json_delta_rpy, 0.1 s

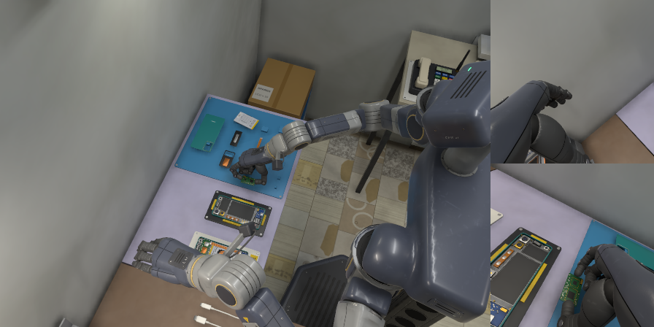R 481 -26 854, -7 27 -96, 98 21 -1, 24, tips 16 20 107, 17 73 108, 6 45 66, -10 42 58, -22 41 53. L 452 389 1158, 26 0 -97, -97 0 -26, 96, tips 15 12 123, 21 -106 124, 4 -106 125, -12 -107 122, -28 -104 102. Base. Camera 195 613 2029, 23 -50 -84, -88 -48 4

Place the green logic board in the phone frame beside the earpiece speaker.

{"right": {"position": {"x": 3.6, "y": 9.7, "z": -0.2}, "rotation": {"roll": -0.2, "pitch": -0.1, "yaw": -10.0}, "grip": 0.09, "middle": {"middle_x": 0.0, "middle_y": 0.3, "middle_z": -1.2}}, "left": {"position": {"x": 0.0, "y": 0.4, "z": -0.1}}}
